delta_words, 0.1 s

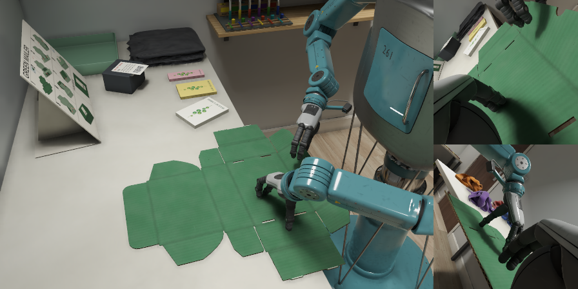R 225 677 810, -24 88 -40, -45 -47 -76, 48, tips 16 12 125, 21 75 125, 5 75 125. L 136 707 636, -9 100 -1, 41 3 -91, 96, tips 16 13 122, 21 -106 124, 3 -105 125. Base. Camera 722, -1 62 78, 100 1 0

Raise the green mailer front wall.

R left 22 up 17 near 14 tipaway 5 cw 6 tipright 4 close 17t498510500i500501501 L right 3 down 19 near 4 tipnear 1 tipright 1t498496501i500500500m500496501 B500500500
